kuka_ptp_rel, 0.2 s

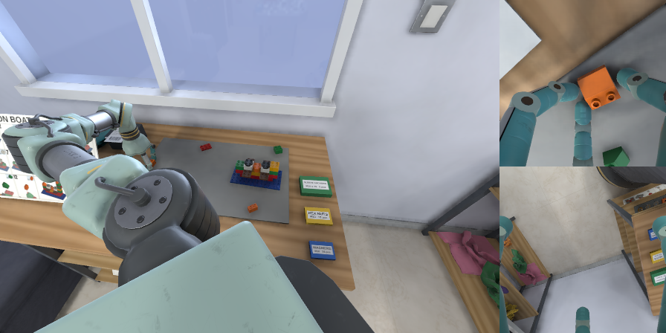R joints 113 35 -80 104 -116 136 114, 426 -153 382, 0 0 -100, 0 100 0, 142, tips 0 -82 147, 71 41 147, -71 41 147. L joints 101 123 -117 66 -113 85 -35, -5 774 26, 0 0 -100, 70 71 0, 33, tips 0 47 146, 11 -7 146, -12 -7 147. Torso joints 334. Base. Head 59 46. Camera 64 72 610, 35 60 -72, 86 -51 0

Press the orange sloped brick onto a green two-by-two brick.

L: PTP_REL {A1 0.14, A2 0.06, A3 -0.21, A4 -0.12, A5 0.05, A6 -0.15, A7 -0.10}
L: GRIP(34.8)
